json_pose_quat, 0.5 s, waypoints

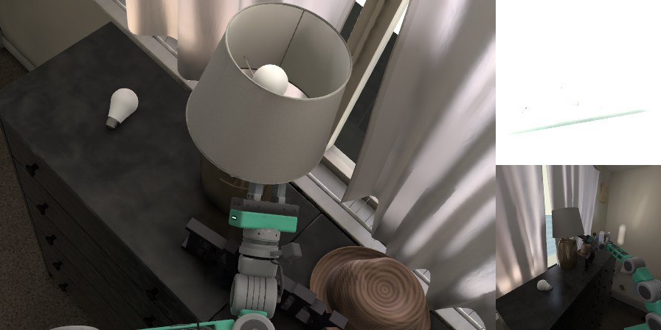R 417 -555 297, 88 -8 47, 9 -94 -32, 28. Camera -161 -346 1271, 48 -15 -87, -2 -99 16
{"arm": {"position": [0.417, -0.555, 0.297], "rotation": [0.123, -0.503, 0.117, -0.848], "gripper": 0.028}}

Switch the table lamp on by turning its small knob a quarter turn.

{"arm": {"position": [0.434, -0.557, 0.306], "rotation": [0.121, -0.502, 0.117, -0.848], "gripper": 0.025}}
